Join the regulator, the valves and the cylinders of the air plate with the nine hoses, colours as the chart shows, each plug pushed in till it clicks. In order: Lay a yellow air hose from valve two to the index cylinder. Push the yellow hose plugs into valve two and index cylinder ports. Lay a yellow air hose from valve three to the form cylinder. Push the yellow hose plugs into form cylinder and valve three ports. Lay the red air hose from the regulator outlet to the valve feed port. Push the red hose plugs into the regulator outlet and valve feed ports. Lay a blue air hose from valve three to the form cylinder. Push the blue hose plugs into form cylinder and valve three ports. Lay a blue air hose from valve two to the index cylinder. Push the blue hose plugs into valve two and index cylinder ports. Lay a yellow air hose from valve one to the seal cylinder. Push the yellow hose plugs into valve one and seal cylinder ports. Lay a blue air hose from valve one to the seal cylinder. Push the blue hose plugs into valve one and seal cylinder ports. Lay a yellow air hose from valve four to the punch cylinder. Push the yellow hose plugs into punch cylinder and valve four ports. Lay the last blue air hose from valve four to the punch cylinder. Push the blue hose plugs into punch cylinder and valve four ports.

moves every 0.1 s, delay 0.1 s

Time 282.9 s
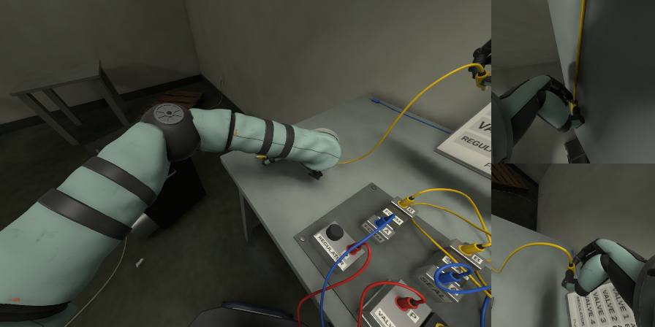C549 R594532316504599514513486598003t515527591i515548592m505538552e627531236 L509595336428569504495500400004t514474590i515450592m505464563e469540300 E509533

Lt502488494i503512493
Lt501490495i502510494m500500497
Lt501491496i502509495m500500497
Lt500496498i501505497
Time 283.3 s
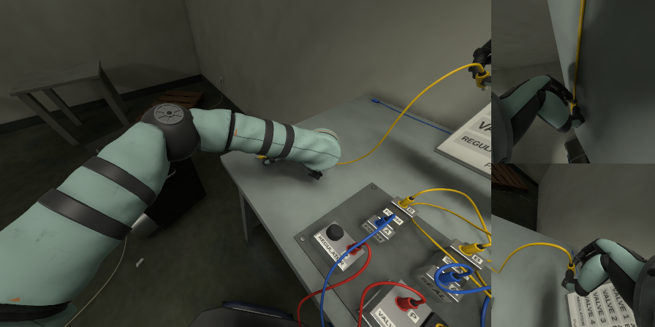C549 R594532316504599514513486598003t515527591i515548592m505538552e627531236 L509595336428569504495500400003t515473590i515451591m505464560e469540300 E509533

Lt500495498i500506497m500500497
Lt500496498i500505497
R497498499500500501500 L498497499t501497498i501504498m500500497
R490498499501501504500 L498487499
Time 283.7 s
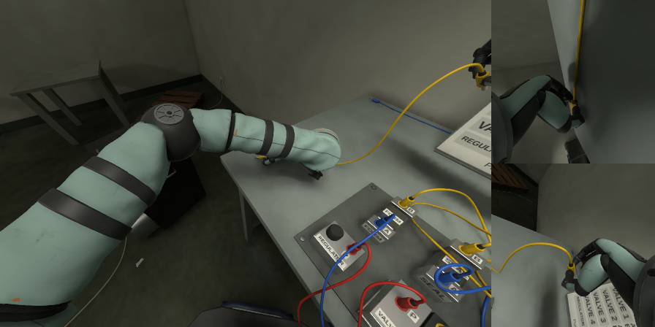C549 R594532316504599514513486598003t515527591i515548592m505538552e627531236 L509595336428569504495500400003t514473590i515451591m505464556e469540300 E509533

R483498498502502507500 L499475499500500499500t501494498i501506498m500500498
R475498497502503510500 L500464501500500496500m500499498
R469498497502504512500 L501457503499500493500
R466498498503505514500t499508497i502492496 L501455506498501488500e484484502
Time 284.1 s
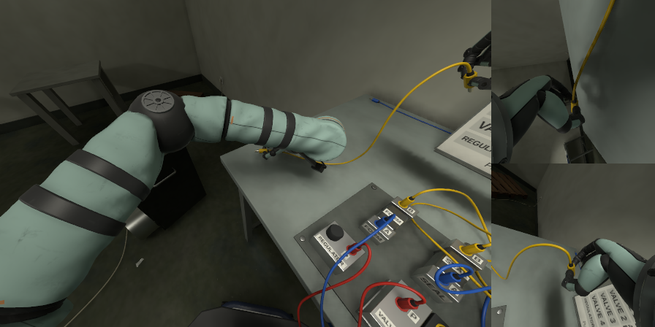C549 R587532316494599516517485597003t515527591i515548592m505538552e627531237 L509586336430571504495500400003t515473590i515452591m505463553e467533299 E509533

R465499498503505515500t499509496i502491494 L502455508497502484500e480490504
R466499498503504514500t500510495i502489493 L502456509497502483500t500493498i501507497
R470499498502504513500t502512494i502488492 L502457510498501483500t500492497i501508496
R476498498502503510500t502513494i501487492 L502457510498501482500t500493497i501507496
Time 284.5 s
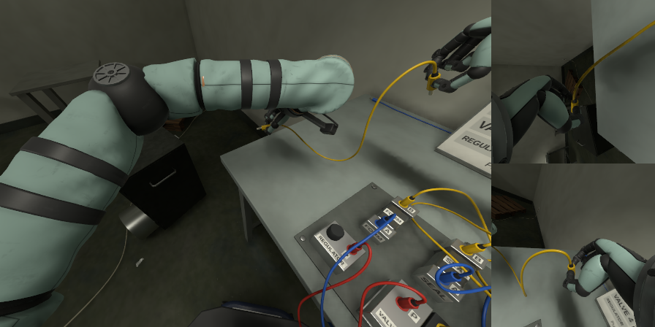C549 R573532316476595521527485595003t513528590i517548592m505538552e626531241 L512567340447585502492497400003t515473590i515452592m505463553e459526300 E509533

R483498498501502507500t503513494i501487491 L502458509498502482500t500494498i501506497
R490498498501501504500t503509496i501490493 L502458509498502483500
Rt503505499i501493496 L502458509497501483500
R499499499t503506498 L503461508497501484500t501493497i502507496
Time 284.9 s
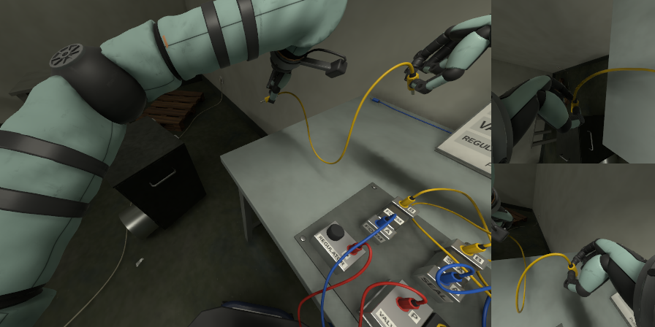C549 R565532315466591524532487594002t512528590i515548592m505538552e625531243 L514549344471596499489496401003t514473590i515452592m505463553e454521300 E509533

L502465508498501485500t501494497i501506496
L501471506499501488500t501493497i501507496
L500479504500501491500t501494497i501506496
L499489501
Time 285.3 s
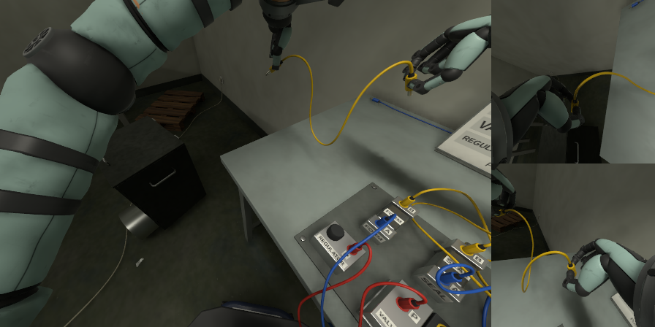C549 R565532316466591525532487594003t513528590i517548592m505538552e625531243 L516534348493600496486495401003t515473590i515452592m505463553e453517298 E509533

hold
Li501506497
hold
hold
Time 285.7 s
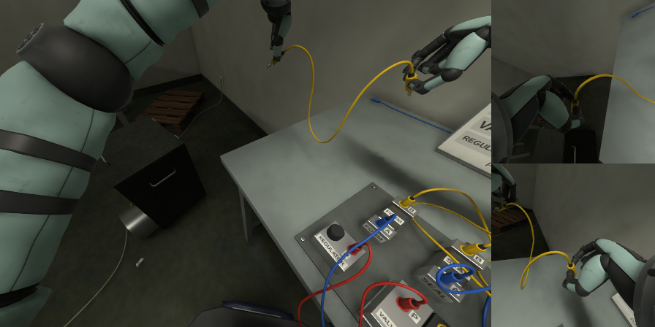C549 R565532316466591525532487594003t513528590i517548592m505538552e625531243 L516532349497600496486495401003t515473590i516452592m505463553e452517298 E509533

hold
hold
B496500496
B488499487
B477498475
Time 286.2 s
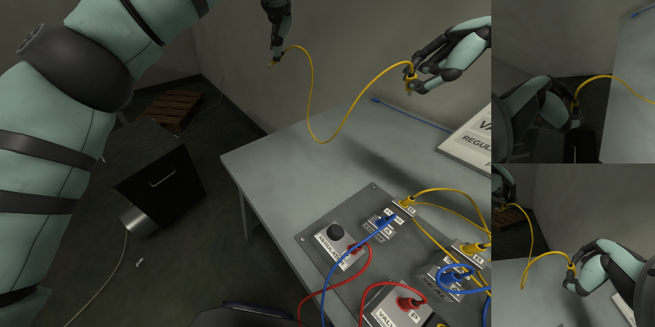C549 R565532315466591524532487594003t513528590i517548592m505538552e625531242 L516532349496600496486495401003t515473590i516452592m505463553e452517298 E509533

B467497464
B457497454
B449497446
B443497439
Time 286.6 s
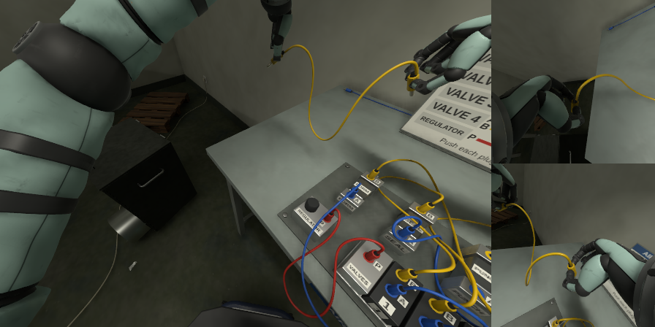C549 R565532314466591524532487594003t513528590i517548592m505538552e625530241 L516531348496600496486495401003t515473590i516452592m505463553e452516297 E509533

B439497433
B435497429
Rt503507498 B434497429
L498498498500500499500 B435497430
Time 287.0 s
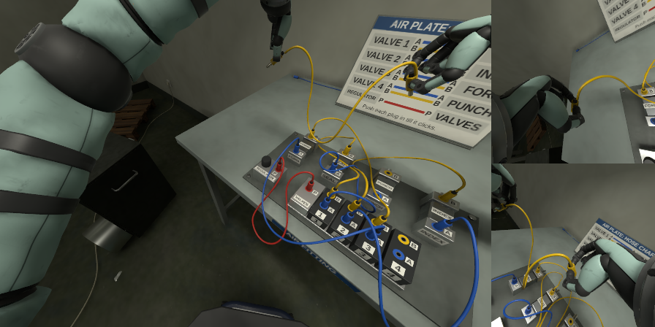C549 R565532315466591524532487594003t513528590i517548592m505538552e624531242 L516532348496600496486495401003t515473590i516452592m505463553e452517298 E509533

L497498499 B438497433
B442497437
B449497444
B457497453
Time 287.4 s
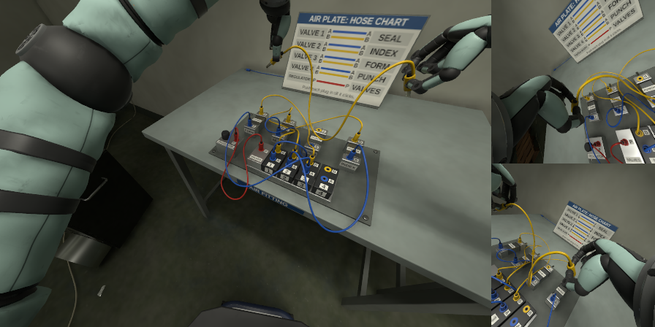C549 R565532316466591525532487594003t515527591i517548592m505538552e624531244 L516531349497600496486495401003t515473590i516452592m505463553e451517299 E508533

B466497463
B476498474
B487499486
hold
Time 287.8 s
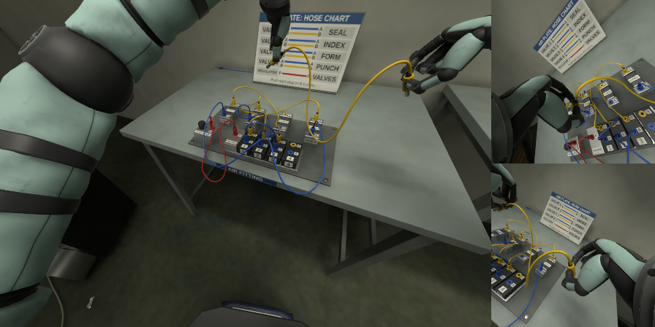C549 R565532316466591525532487594003t515527591i517548592m505538552e624531245 L516531350497600496486496401003t515473590i516452592m505463553e452518300 E508533

hold
hold
hold
hold
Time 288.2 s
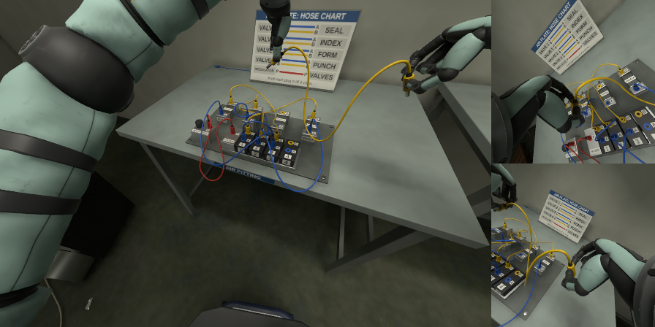C549 R565532316466591524532487594003t515527591i517548592m505538552e625531242 L516532349497600495486495401003t515473590i516452592m505463553e452517298 E509533

hold
hold
hold
hold
